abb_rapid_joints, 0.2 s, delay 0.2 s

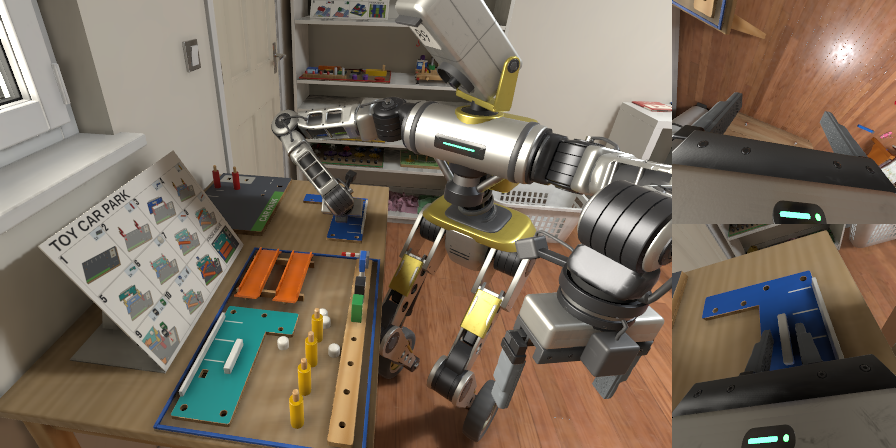R joints 65 68 -110 137 -93 110 -137, 95 -330 26, -67 -46 -59, -57 83 0, 32. L joints 108 46 -96 66 99 -101 69, 531 347 241, 0 0 -100, -75 66 0, 110. Torso joints 287. Base. Camera 901 355 613, -64 -57 -51, -67 74 2
T_ROB_R: MoveAbsJ [65.2,68.3,-109.9,137.0,-93.4,110.3,-136.6], vmax, fine, tool0;
T_ROB_R: g_MoveTo 32.5;
T_ROB_L: MoveAbsJ [108.4,46.4,-96.3,65.8,98.9,-101.5,68.6], vmax, fine, tool0;
T_ROB_L: g_MoveTo 110.0;
Set_torso [287.0];
Set_base [0.0,0.0,0.0];

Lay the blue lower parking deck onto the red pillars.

T_ROB_R: g_MoveTo 0.5;
